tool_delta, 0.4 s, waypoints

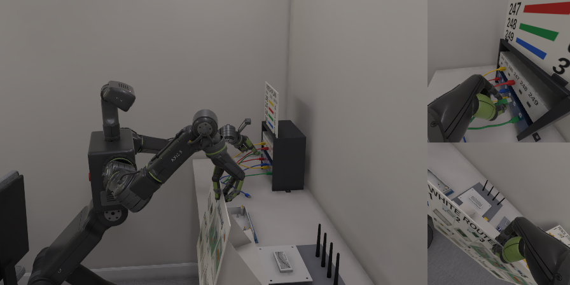R 15 531 1116, -27 96 -5, 94 27 20, 0, tips 15 36 124, 21 49 125, 4 48 124, -11 45 120, -28 48 109. L 193 725 2014, 68 73 5, 6 1 -100, 2, tips 16 -35 124, 16 -59 125, 7 -45 62, -10 -43 56, -22 -42 51. Base. Camera 905, -1 32 95, 100 2 0

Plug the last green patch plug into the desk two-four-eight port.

R500500499t499527488i498482492m501496498r500497498l500500500 L521486515507501494498t502484494i503516494m500500500r500500500l501501500 B500500500
